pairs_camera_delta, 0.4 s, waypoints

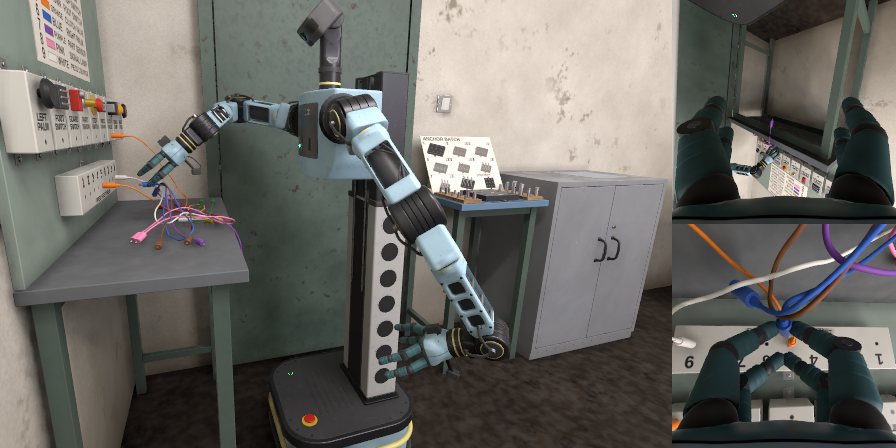R -545 -134 1103, -70 69 -16, 41 22 -88, 8, tips 19 -12 130, 19 13 130, -19 5 128, -19 -6 128. L 139 295 901, -84 26 48, -39 33 -86, 112, tips 19 66 131, 19 -66 131, -19 -66 131, -19 66 131. Base. Camera 1101, 2 -97 -24

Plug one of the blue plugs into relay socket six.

R: position x=-60 y=+9 z=+7 rotation rx=-0.2 ry=+4.4 rz=+2.0 grip=-8 thumb thumb_x=+0 thumb_y=+23 thumb_z=-13 index index_x=+0 index_y=-36 index_z=-24 middle middle_x=+0 middle_y=-27 middle_z=-20 ring ring_x=+0 ring_y=+28 ring_z=-20 | L: position x=+0 y=+0 z=+0 thumb thumb_x=+0 thumb_y=+0 thumb_z=+0 ring ring_x=+0 ring_y=+0 ring_z=+0 | base forward=+0 left=+0 turn_left=+0.0
